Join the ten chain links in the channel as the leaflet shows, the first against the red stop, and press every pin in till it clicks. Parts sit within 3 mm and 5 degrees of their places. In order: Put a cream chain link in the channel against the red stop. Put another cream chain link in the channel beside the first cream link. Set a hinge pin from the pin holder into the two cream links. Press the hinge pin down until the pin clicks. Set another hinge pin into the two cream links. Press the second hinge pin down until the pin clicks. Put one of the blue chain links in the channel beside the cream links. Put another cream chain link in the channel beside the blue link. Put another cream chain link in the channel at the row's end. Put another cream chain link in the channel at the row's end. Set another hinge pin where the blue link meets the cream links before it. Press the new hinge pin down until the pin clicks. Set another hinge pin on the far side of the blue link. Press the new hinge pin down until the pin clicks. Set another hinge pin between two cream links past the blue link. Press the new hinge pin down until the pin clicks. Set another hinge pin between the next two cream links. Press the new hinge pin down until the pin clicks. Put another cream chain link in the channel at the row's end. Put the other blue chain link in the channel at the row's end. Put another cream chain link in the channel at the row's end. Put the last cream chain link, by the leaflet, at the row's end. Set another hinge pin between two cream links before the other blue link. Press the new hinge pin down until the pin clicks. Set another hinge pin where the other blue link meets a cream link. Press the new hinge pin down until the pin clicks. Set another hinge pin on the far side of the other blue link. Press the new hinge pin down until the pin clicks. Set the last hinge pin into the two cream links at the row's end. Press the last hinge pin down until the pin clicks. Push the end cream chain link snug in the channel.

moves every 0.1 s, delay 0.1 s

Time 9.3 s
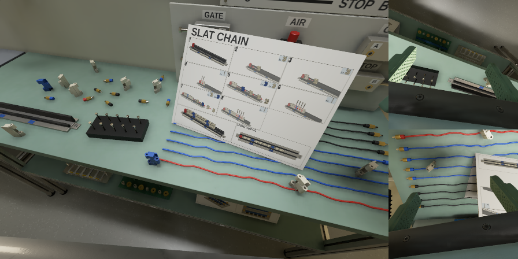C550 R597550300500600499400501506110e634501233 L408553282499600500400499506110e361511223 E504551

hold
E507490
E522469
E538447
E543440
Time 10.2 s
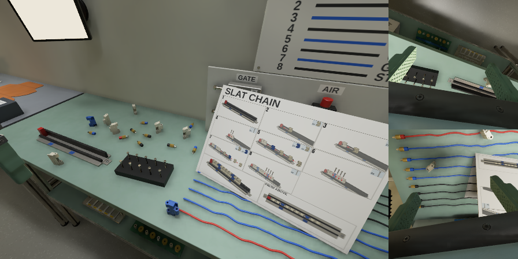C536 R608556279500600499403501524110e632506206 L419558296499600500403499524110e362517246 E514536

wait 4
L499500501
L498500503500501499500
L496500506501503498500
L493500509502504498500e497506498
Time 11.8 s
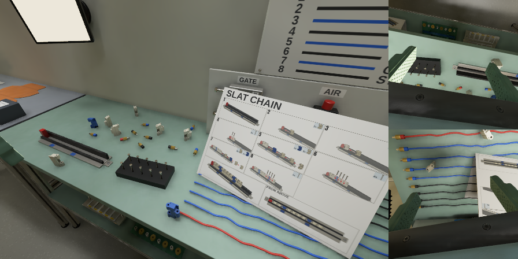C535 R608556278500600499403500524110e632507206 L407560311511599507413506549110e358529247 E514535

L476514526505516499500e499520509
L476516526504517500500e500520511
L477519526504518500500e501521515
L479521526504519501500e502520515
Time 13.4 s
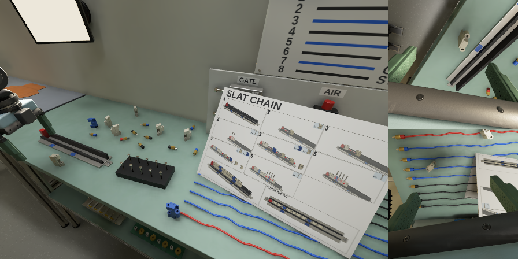C535 R608556278500600499403501524110e632507206 L379589350507600502507497600110e367553274 E514535

L496503507499509504500e505498507
L497502506500507503500e504499506
L498501504500505502500
L499501502
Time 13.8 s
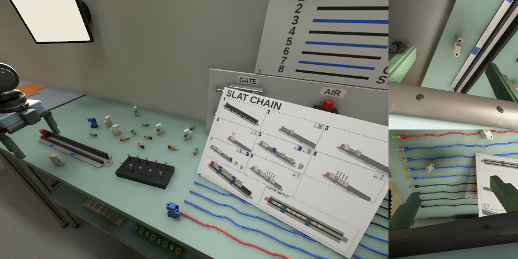C535 R608556278500600499403501524110e632507206 L378590353501600500522499598110e370552278 E514535

hold
hold
hold
L500500500500501500500 E502510
E505533
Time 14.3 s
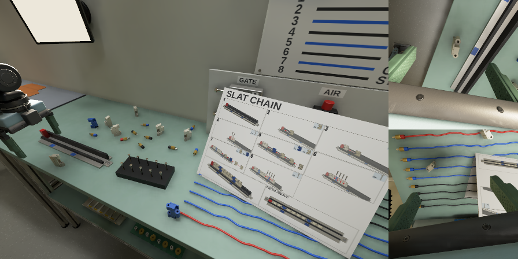C535 R608556278500600499403501524110e632507206 L377591353500600500524500597110e370552279 E514535

E509559
E511572
E510563
hold
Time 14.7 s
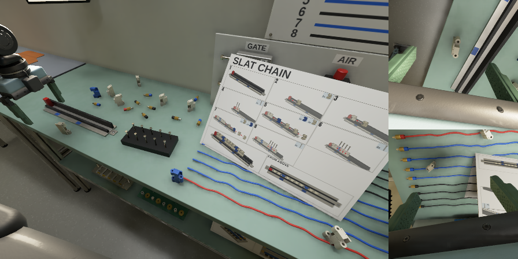C547 R610552277500600499404501527110e631502204 L381587359500600500528500596110e372548284 E516547

hold
hold
hold
hold
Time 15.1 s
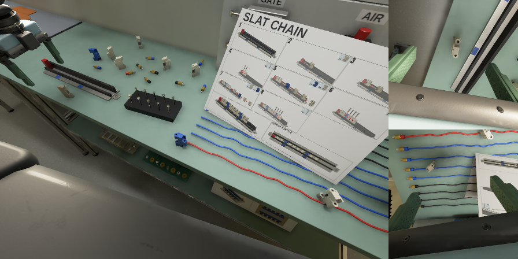C554 R611549277500600499404501529110e631499203 L384584363500600500530500596110e373545289 E517554

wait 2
L500500500500500500460
L500500500500500500460
L500500500500500500460
L500500500500500500460
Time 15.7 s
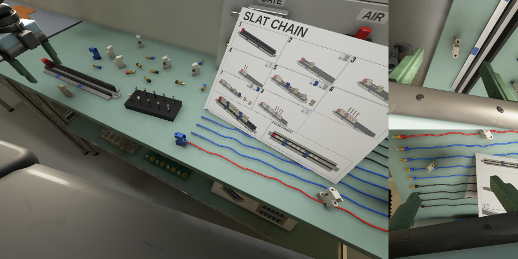C554 R611549277500600499404501529110e631499203 L384584363500600500530500596082e373545289 E517554

L500500500500500500461
hold
hold
hold
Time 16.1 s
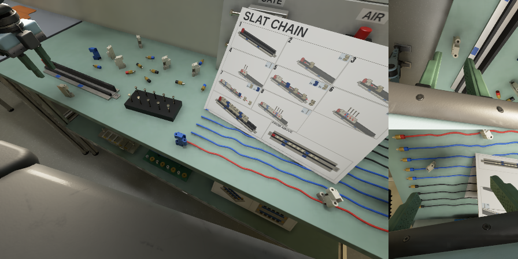C554 R611549277500600499404501529110e631499203 L384584363500600500530500596036e373545289 E517554

R506503495500496500500 L500507501500499500500
R518510485500488500500 L501523503500498500500
R529516477500481500500 L503535504500498501500
R535520472500477500500 L503536503500498501500
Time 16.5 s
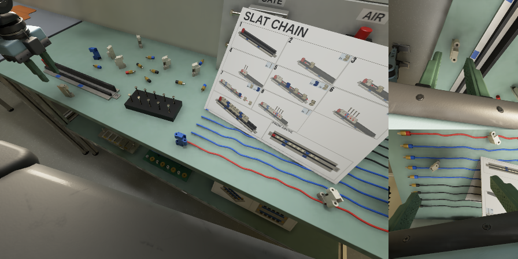C554 R616552272500600499402500517110e633503200 L384590364500600500528500596036e373546289 E517554

R536521470500476500500 L501527501
R537521469500475499500 L500515500
R537520469500475499500 L499505500500500500464
R537521470500475500500 L500501500
